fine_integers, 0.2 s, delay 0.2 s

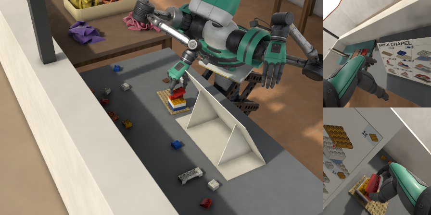R 459 37 113, -1 0 -100, 98 -18 -1, 38, tips 15 10 124, 16 81 125, 6 45 63, -10 42 56, -22 42 51. L 390 423 338, 0 0 -100, -91 -42 0, 96, tips 15 12 123, 21 -106 124, 4 -106 125, -13 -107 122, -28 -104 102. Base. Camera 1584 971 1189, -57 -53 -63, -68 73 0
45945,3653,11280,-24086,-20079,70,3844,1495,964,12441,1591,8145,12550,619,4471,6262,-979,4215,5586,-2184,4190,5063,39010,42281,33754,-26472,16883,23,9600,1506,1199,12308,2111,-10566,12423,398,-10620,12530,-1254,-10690,12154,-2813,-10440,10220,0,0,0

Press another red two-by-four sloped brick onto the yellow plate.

46212,4417,10038,-26391,-17071,45,2300,1784,4521,11661,1895,4553,11639,619,4473,6253,-993,4168,5641,-2129,4150,5089,39029,42271,33720,-26477,16892,13,9600,1502,1196,12309,2112,-10564,12424,397,-10617,12530,-1257,-10692,12153,-2815,-10438,10221,-5,-7,-1
